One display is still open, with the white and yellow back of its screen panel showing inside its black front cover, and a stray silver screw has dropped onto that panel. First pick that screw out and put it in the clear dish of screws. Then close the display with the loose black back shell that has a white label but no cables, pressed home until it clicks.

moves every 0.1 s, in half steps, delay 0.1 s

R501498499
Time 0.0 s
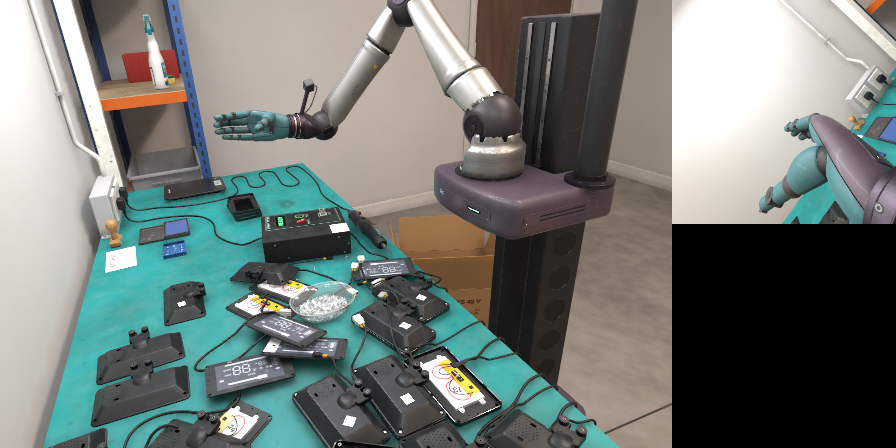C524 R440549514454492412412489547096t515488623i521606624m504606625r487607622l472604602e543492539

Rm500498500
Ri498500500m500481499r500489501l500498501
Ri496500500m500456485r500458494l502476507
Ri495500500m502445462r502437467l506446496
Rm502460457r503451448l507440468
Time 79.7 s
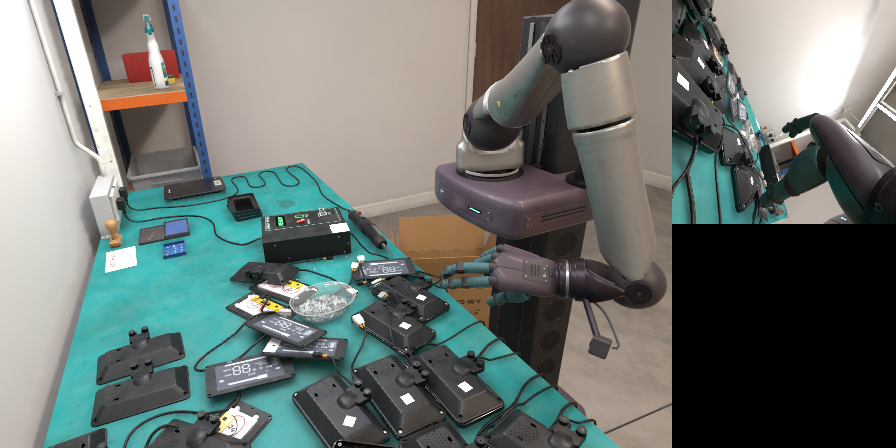C524 R551607415446558561420442483094t515492624i524601626m507601626r490541566l479539559e581508410

hold
hold
hold
hold
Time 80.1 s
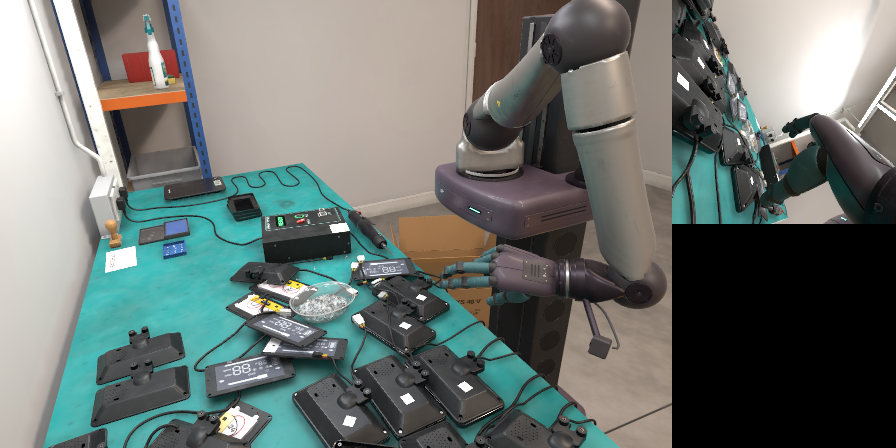C524 R551607415446558561420442483094t515492624i524601626m507601626r490541566l479539559e581508410

hold
hold
hold
hold
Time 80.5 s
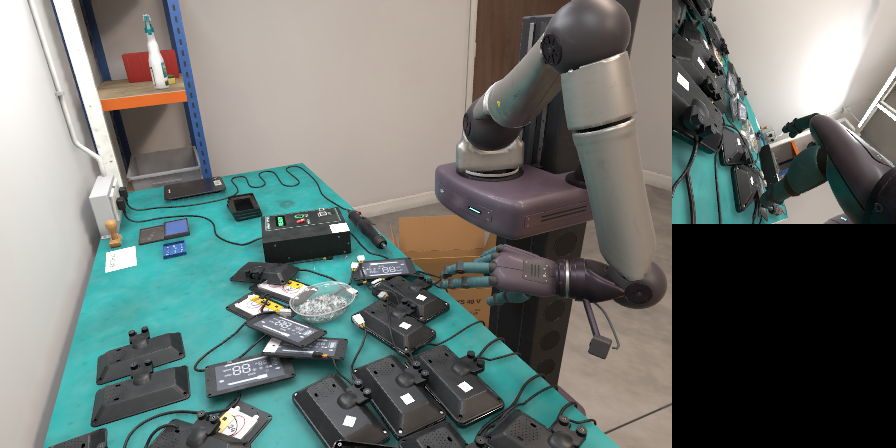C524 R551607415446558561420442483094t515492624i524601626m507601626r490541566l479539559e581508410

hold
hold
hold
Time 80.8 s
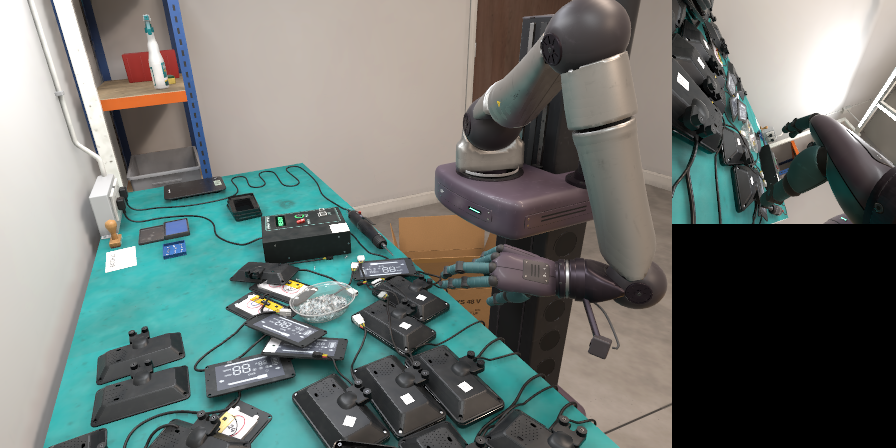C524 R551607415446558561420442483094t515492624i524601626m507601626r490541566l479539559e581508410

hold
hold
hold
hold
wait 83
done
